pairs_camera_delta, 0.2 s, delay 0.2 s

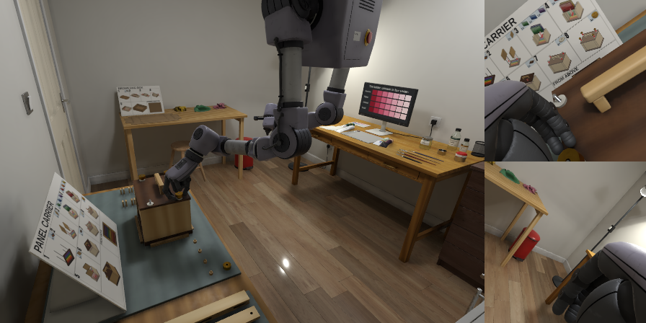R 145 -172 1533, 2 75 66, 8 -66 75, 12, tips 15 34 124, 22 60 125, 5 61 126, -11 40 66, -27 38 60. L -228 115 945, -2 92 39, 84 -19 51, 29, tips 12 -24 124, 22 -67 125, 5 -69 125, -12 -43 55, -28 -40 51. Base. Camera 669, 2 -92 -39

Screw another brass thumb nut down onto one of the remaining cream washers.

R: position x=+0 y=+0 z=+0 grip=+1 thumb thumb_x=+0 thumb_y=+0 thumb_z=+0 index index_x=+0 index_y=+0 index_z=+0 middle middle_x=+0 middle_y=-1 middle_z=+0 ring ring_x=+0 ring_y=+0 ring_z=-1 little little_x=+0 little_y=+0 little_z=+0 | L: position x=+3 y=-1 z=+2 rotation rx=+0.3 ry=-12.9 rz=-5.5 grip=-1 thumb thumb_x=+2 thumb_y=+0 thumb_z=+0 index index_x=+0 index_y=+1 index_z=+0 middle middle_x=+0 middle_y=+0 middle_z=+0 ring ring_x=+0 ring_y=+0 ring_z=+0 little little_x=+0 little_y=+0 little_z=+0 | base forward=+0 left=+0 turn_left=+0.0
